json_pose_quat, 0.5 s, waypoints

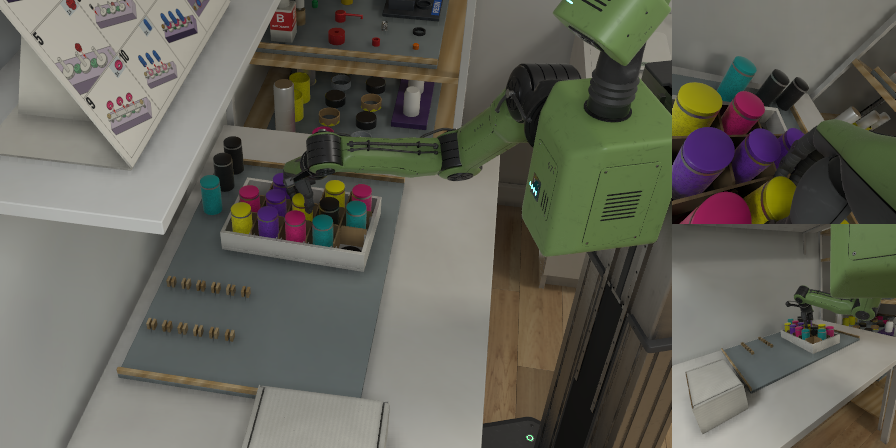R 444 -456 102, -8 -3 -100, 33 -94 0, 37, tips 15 18 124, 24 71 125, 6 70 125, -10 43 56. Base. Camera 640 965 1293, -14 -74 -66, -98 19 0
{"arm": {"position": [0.444, -0.456, 0.102], "rotation": [0.009, 0.985, 0.168, -0.044], "gripper": 0.037, "thumb": [0.015, 0.018, 0.124], "index": [0.024, 0.071, 0.125], "middle": [0.006, 0.070, 0.125], "ring": [-0.010, 0.043, 0.056]}, "base": [0.000, 0.000, 0.000]}

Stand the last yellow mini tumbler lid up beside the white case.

{"arm": {"rotation": [0.010, 0.985, 0.168, -0.044], "gripper": 0.041, "thumb": [0.015, 0.015, 0.124], "index": [0.024, 0.073, 0.125], "middle": [0.006, 0.072, 0.125], "ring": [-0.010, 0.041, 0.057]}}
